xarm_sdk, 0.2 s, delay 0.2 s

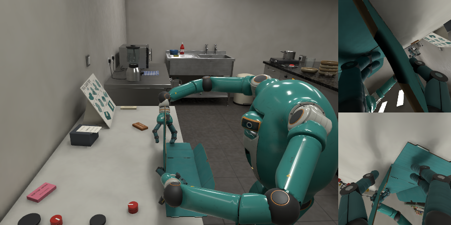R 528 -130 44, -6 55 -83, -87 -44 -23, 69, tips 0 -44 145, 12 43 146, -12 43 146. L 487 174 43, 8 -93 -36, 84 -13 53, 64, tips 0 41 146, 12 -38 146, -12 -41 146. Base. Camera 469 1003 636, 3 -93 -36, -100 -4 2
right.set_servo_cartesian([527.9, -130.2, 44.2, -164.6, 30.2, -55.5])
right.set_gripper_position(468)
right.move_thumb(0.0, -44.0, 145.3)
right.move_index(11.5, 42.5, 146.2)
right.move_middle(-11.5, 42.6, 146.3)
left.set_servo_cartesian([487.0, 174.1, 43.1, 124.6, 50.1, 33.0])
left.set_gripper_position(430)
left.move_thumb(0.0, 41.2, 145.5)
left.move_index(11.5, -38.2, 146.4)
left.move_middle(-11.5, -41.1, 146.5)
base.move(0.0, 0.0, 0.0)

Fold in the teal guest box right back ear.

right.set_servo_cartesian([524.7, -115.6, 38.6, -164.6, 30.1, -56.1])
right.set_gripper_position(403)
right.move_thumb(0.0, -34.8, 144.8)
right.move_index(11.5, 35.9, 146.2)
right.move_middle(-11.5, 35.8, 146.3)
left.set_servo_cartesian([485.2, 173.1, 28.0, 123.3, 49.4, 31.9])
left.set_gripper_position(482)
left.move_thumb(0.0, 39.3, 145.6)
left.move_index(11.5, -57.8, 146.4)
left.move_middle(-11.5, -40.7, 146.5)
base.move(-0.1, -0.1, 0.0)
